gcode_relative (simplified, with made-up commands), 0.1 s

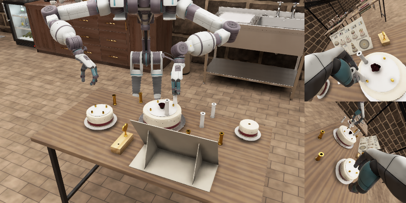R 573 -337 997, 24 -13 -96, 50 87 1, 62, tips 21 17 153, 30 98 154, 6 99 155. L 662 215 972, 0 0 -100, -100 2 0, 13, tips 22 -40 153, 30 -76 155, 5 -71 155. Base. Camera 2110 132 1750, -86 -3 -51, -3 100 -1

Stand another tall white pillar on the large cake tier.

T1 G91 G1 X0.0 Y0.0 Z0.0 A0.0 B0.0 C0.0 S61.7
T2 G91 G1 X-1.7 Y-2.0 Z-0.5 A0.0 B0.0 C0.0 S0.1
